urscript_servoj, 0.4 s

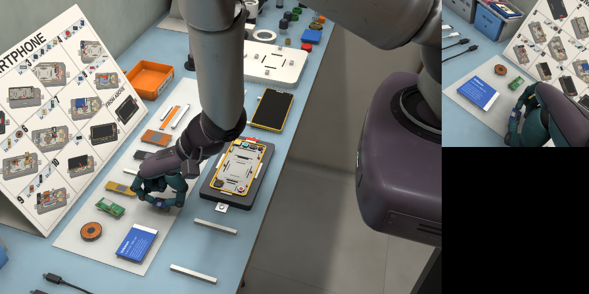R joints -23 66 -21 117 -23 -44 39, 486 66 25, -1 12 -99, 99 11 1, 11, tips 18 28 107, 17 65 108, 6 44 65, -10 41 58, -22 41 53. Torso joints 855. Camera 189 556 674, 25 -71 -66, -94 -34 1
servoj([-0.3963, 1.1502, -0.3596, 2.0392, -0.4027, -0.7598, 0.6827])
rq_move(226)
set_thumb([0.018, 0.028, 0.107])
set_index([0.017, 0.065, 0.108])
set_middle([0.006, 0.044, 0.065])
set_ring([-0.010, 0.041, 0.058])
set_little([-0.022, 0.041, 0.053])
set_torso([0.855])

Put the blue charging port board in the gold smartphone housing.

servoj([-0.3012, 1.1662, -0.4277, 2.2455, -0.4259, -0.9913, 0.6349])
rq_move(255)
set_thumb([0.017, 0.031, 0.105])
set_index([0.018, 0.059, 0.107])
set_middle([0.006, 0.045, 0.064])
set_ring([-0.011, 0.042, 0.057])
set_little([-0.021, 0.041, 0.052])
